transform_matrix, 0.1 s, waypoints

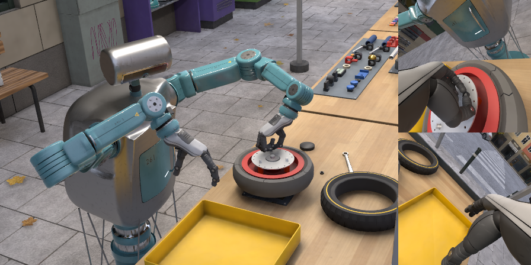R 447 -262 265, 0 0 -100, 100 0 0, 96, tips 15 -12 123, 21 106 124, 4 106 125. L 495 181 118, 0 0 -100, 65 76 0, 2, tips 18 -33 105, 19 -58 107, 7 -44 71. Base. Camera 1081 -1378 1020, -43 79 -44, 89 45 -8
right matrix: 0.004 1.000 -0.002 0.447 1.000 -0.004 0.004 -0.262 0.004 -0.002 -1.000 0.265; gripper: 0.096; thumb: 0.015 -0.012 0.123; index: 0.021 0.106 0.124; middle: 0.004 0.106 0.125
left matrix: -0.763 0.647 0.002 0.495 0.647 0.763 0.002 0.181 0.000 0.003 -1.000 0.118; gripper: 0.002; thumb: 0.018 -0.033 0.105; index: 0.019 -0.058 0.107; middle: 0.007 -0.044 0.071
base: 0.000 0.000 0.000

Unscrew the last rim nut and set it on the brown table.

right matrix: 0.006 1.000 -0.001 0.448 1.000 -0.006 0.004 -0.262 0.004 -0.001 -1.000 0.265
left matrix: -0.977 0.213 0.001 0.497 0.213 0.977 0.003 0.183 0.000 0.003 -1.000 0.118; gripper: 0.000; thumb: 0.018 -0.036 0.105; index: 0.019 -0.054 0.106; middle: 0.007 -0.044 0.069
